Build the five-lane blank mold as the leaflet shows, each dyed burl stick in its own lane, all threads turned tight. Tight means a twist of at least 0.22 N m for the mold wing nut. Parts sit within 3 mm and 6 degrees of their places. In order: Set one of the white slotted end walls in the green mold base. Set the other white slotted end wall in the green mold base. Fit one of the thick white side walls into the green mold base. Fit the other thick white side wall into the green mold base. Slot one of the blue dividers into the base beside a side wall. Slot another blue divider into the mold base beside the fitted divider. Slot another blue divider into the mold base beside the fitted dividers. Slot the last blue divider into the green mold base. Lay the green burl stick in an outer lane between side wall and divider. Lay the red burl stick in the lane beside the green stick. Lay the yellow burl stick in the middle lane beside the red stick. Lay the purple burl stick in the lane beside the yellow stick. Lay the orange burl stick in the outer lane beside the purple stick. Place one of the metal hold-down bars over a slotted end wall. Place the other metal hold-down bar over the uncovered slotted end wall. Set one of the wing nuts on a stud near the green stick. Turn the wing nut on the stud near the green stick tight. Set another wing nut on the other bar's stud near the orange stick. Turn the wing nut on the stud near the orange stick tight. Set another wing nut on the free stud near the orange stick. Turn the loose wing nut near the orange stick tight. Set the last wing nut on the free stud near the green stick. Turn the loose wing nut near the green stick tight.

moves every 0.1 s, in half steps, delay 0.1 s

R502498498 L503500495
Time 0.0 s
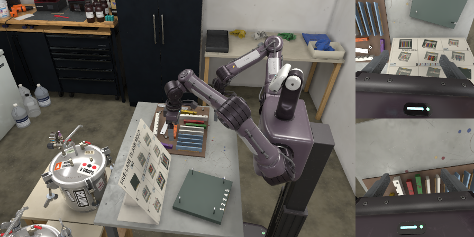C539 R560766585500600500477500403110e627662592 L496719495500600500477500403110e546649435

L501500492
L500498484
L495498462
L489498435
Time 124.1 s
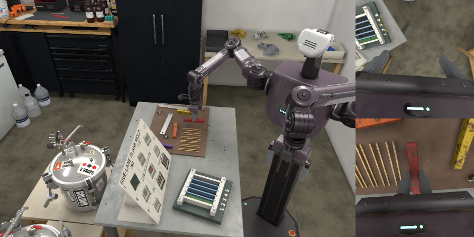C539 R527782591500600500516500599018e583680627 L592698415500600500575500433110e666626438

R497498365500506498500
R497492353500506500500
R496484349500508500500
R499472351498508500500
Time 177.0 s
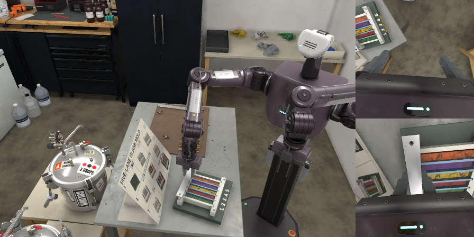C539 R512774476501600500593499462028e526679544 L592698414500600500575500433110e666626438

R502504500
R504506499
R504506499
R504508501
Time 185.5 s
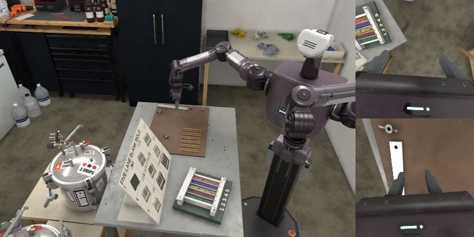C539 R501781631500600500486500401043e569682623 L592697415500600500575500433110e666627438

R500498544500514500500
R501498522
R503498508502502500500
R504498501
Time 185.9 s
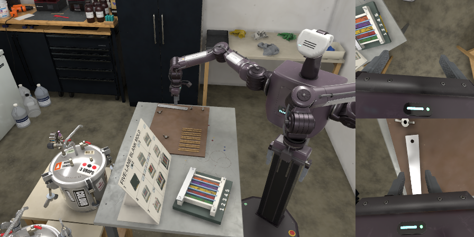C539 R501781640501600500477500403043e567682622 L592698414500600500575500433110e666627437

hold
hold
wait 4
R502502498
R502508498
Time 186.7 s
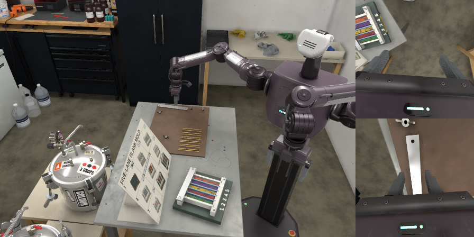C539 R501782640501600500477501403043e566682622 L592698415500600500575500433110e666627437

R502520500498502502500
R502532500
R504538499
R504538499
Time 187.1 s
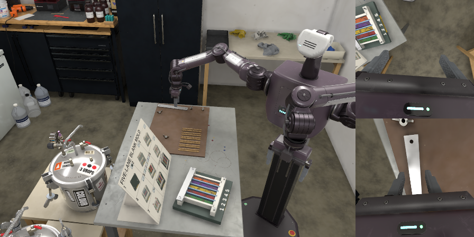C539 R500786640500600500476500403043e565684621 L592698414500600500575500433110e666627437

R502526500
R504514499
hold
hold
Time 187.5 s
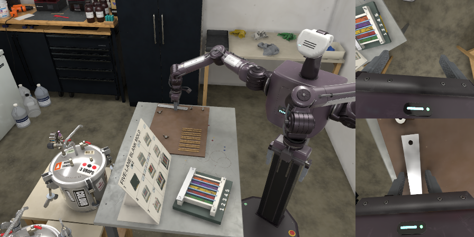C539 R500793640500600500476500403043e563686620 L592698415500600500575500433110e666627437

R504498501
R504498501500500500460
R502498500500500500460
R502498500500500500460
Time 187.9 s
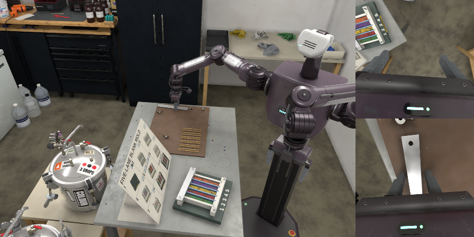C539 R500793640500600500476500403043e563686620 L592698415500600500575500433110e666627437

hold
R504498499500500502466
hold
hold
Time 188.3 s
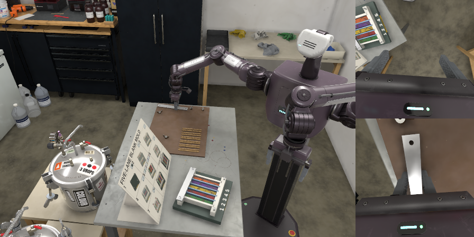C539 R500793640500600500476500403029e563686620 L592698415500600500575500433110e666627437

hold
hold
R504490499
R502480500
R504470501
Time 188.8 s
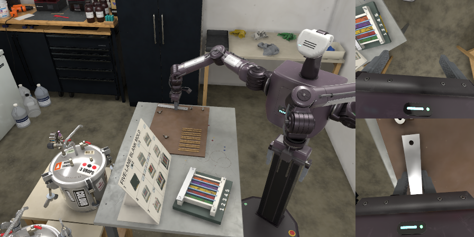C539 R500793640500600500476500403028e563686620 L592698415500600500575500433110e666627437

R504464499
R504470499e505500503
R503480495500498500500
R506490487498496500500
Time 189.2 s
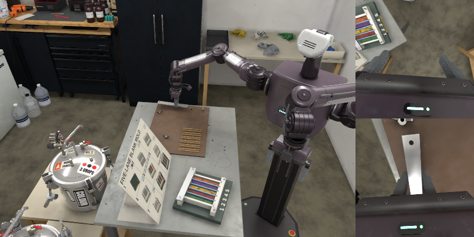C539 R500787640500600500476500403028e566684621 L592697415500600500575500433110e666626437

R510496472500492500500
R514498445500486500500
R522496418500480500500
R531496392500474500500
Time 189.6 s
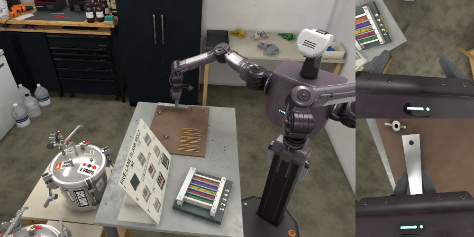C539 R502786633500600500482500402028e569684623 L592698415500600500575500433110e666626437

R534496372498470500500
R536498359498468500500e502506502
R538498357500470500500e487510494
R538496357500470500500e474508490
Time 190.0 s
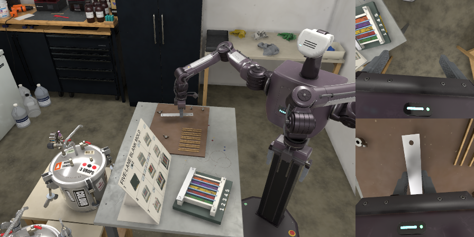C539 R508786606500600500504500400028e572683624 L592698414500600500575500433110e666626437

R538492355498468500500e461506481
R540484355498468500500e450508473
R542474356498470500500e439510466
R544466358498470500500e429510454
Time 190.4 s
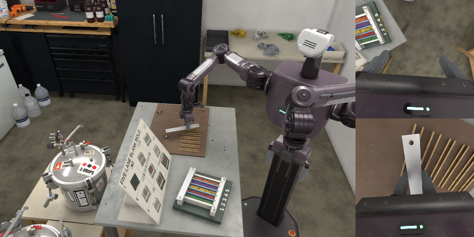C539 R516784573500600500528500404028e565685621 L592698415500600500575500433110e666626437

R544462358500468500500e417508441
R544466358500468500500
R542470358500470500500
R544478358500470498500
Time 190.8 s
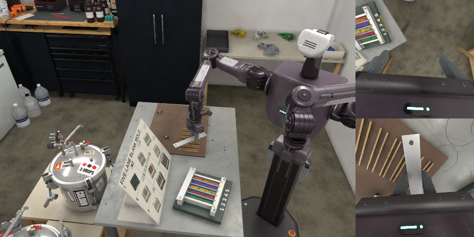C539 R525777541500600500550500414028e548687608 L592698415500600500575500433110e666626437

R546484358498468498500
R548492358498468500500e431496358
R550496357498468500500e447476344 Le496502501
R550496357498468500500e468462335
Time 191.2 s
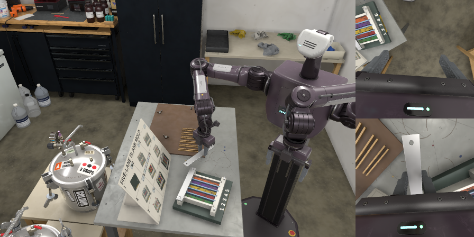C539 R534774510501600500569499428028e530687581 L592698414500600500575500433110e666626437

R546496360498470502500e488462336
R545496366498470500500e508464345
R545498378500470500500e520474362
R538498401498474500500e525490393
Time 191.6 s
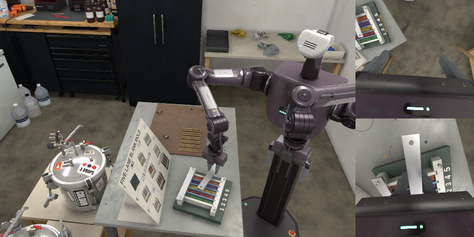C539 R544774478501600500584499446028e526678545 L592698414500600500575500433110e666626438

R530498425498480500500e525500420
R518496455498486500500e519500449
R511496478498492500500
R505498493
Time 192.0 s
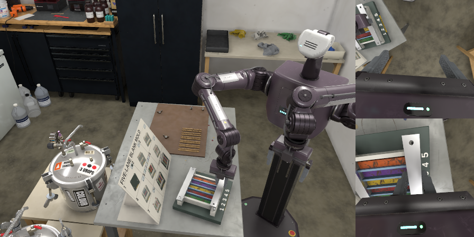C539 R550774460501600500592499461028e531677527 L592698414500600500575500433110e666626438

hold
hold
hold
hold
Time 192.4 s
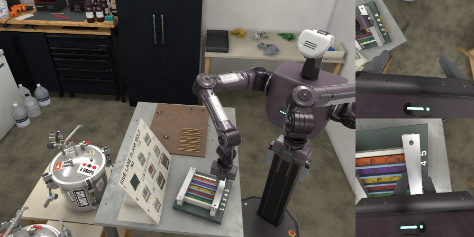C539 R550774459501600499592499462028e532677526 L592698414500600500575500433110e666626438

hold
R501498504
hold
hold
hold
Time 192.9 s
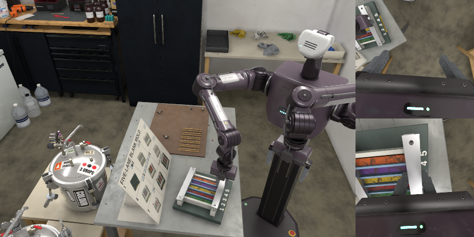C539 R550774460500600499592499462028e531677526 L592698414500600500575500433110e666626438

hold
R502498502
R503500504
R503502504
R503502504
R502504502
